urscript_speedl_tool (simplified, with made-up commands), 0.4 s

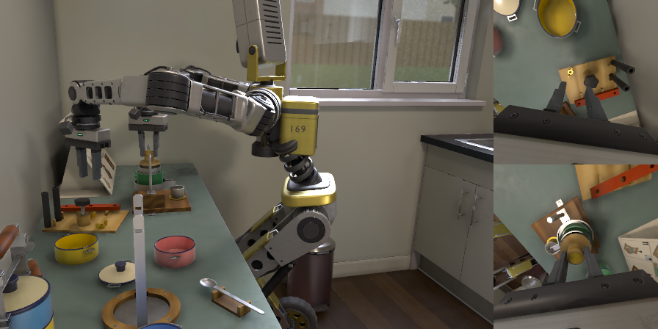R -299 296 1274, 0 100 0, -100 0 2, 30. L -400 302 1040, 0 100 0, -90 0 43, 36. Base. Camera 465, 1 25 97, 100 -3 0

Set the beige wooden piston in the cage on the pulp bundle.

right: speedl(in_tool([-0.001, 0.000, 0.055, 0.00, 0.00, 0.00]), a=5)
right: rq_move(199)
left: speedl(in_tool([0.000, 0.000, 0.000, 0.00, 0.00, 0.00]), a=5)
left: rq_move(172)
set_base([0.000, 0.000, 0.000])
